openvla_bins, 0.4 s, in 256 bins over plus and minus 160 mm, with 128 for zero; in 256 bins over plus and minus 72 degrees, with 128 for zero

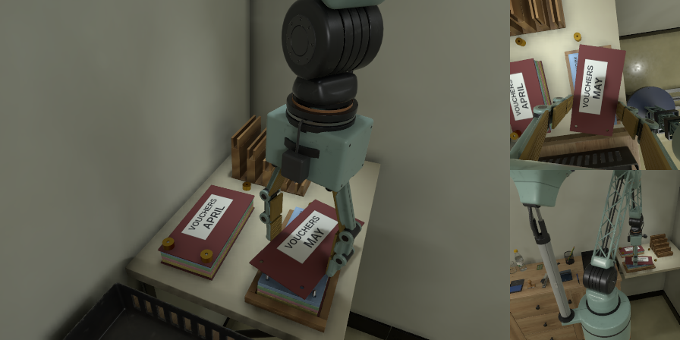R 82 127 572, -1 82 57, 77 37 -52, 109. Camera 510, 1 -82 -57

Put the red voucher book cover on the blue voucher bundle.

128 130 130 128 108 115 150
